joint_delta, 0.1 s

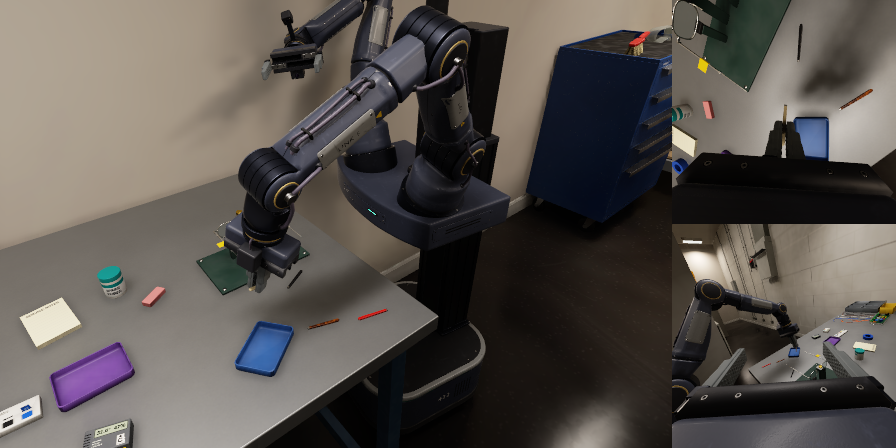R joints -3 -23 -4 139 80 54 69, 318 -75 343, 49 87 -7, 86 -49 -11, 110. L joints 11 35 -3 76 -1 60 21, 562 305 97, 13 -26 -96, -57 77 -29, 5. Torso joints 496. Camera 687 869 570, -37 -75 -54, -89 46 -4

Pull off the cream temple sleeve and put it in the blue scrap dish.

L494492515520427468364496
